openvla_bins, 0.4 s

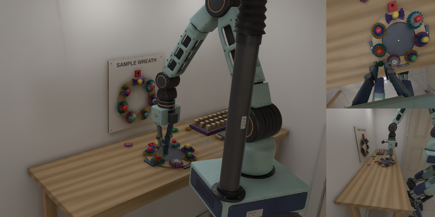R 2 160 1384, -5 94 34, 76 -18 63, 19. Base. Camera 1490, 5 -94 -35

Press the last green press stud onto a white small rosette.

163 132 142 128 128 128 1 128 128 128
